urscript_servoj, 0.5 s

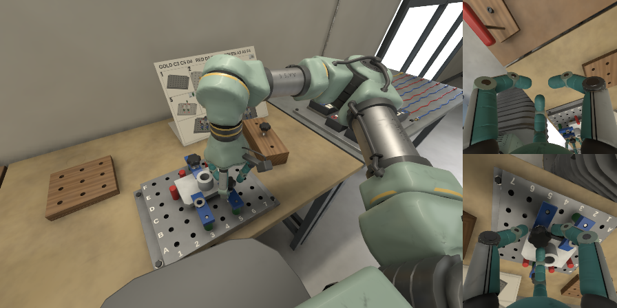R joints 100 36 -83 127 -115 118 144, 369 -129 108, 0 -1 -100, 2 100 -1, 45, tips 0 -31 146, 27 14 146, -26 16 146. L joints 134 76 -102 113 -130 150 -11, 342 427 214, 0 0 -100, 98 19 0, 30, tips 0 23 133, 20 -12 132, -20 -12 132. Torso joints 248. Base. Head -22 43. Camera 101 -29 469, 68 -27 -68, -37 -93 0
servoj([1.7519, 0.6217, -1.4501, 2.2170, -2.0102, 2.0530, 2.5123]) # right
rq_move(175) # right
set_thumb([0.000, -0.031, 0.146]) # right
set_index([0.027, 0.014, 0.146]) # right
set_middle([-0.026, 0.016, 0.146]) # right
servoj([2.3338, 1.3302, -1.7774, 1.9646, -2.2733, 2.6264, -0.1991]) # left
rq_move(201) # left
set_thumb([0.000, 0.023, 0.133]) # left
set_index([0.020, -0.012, 0.132]) # left
set_middle([-0.020, -0.012, 0.132]) # left
set_torso([0.248])
set_base([0.000, 0.000, 0.0000])
set_head([-0.3823, 0.7505])

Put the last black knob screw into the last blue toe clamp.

servoj([1.8271, 0.6485, -1.4539, 2.1592, -1.9586, 2.0824, 2.3415]) # right
rq_move(172) # right
set_middle([-0.027, 0.016, 0.146]) # right
set_index([0.019, -0.011, 0.132]) # left
set_base([0.000, 0.000, 0.0003])
set_head([-0.3806, 0.7505])
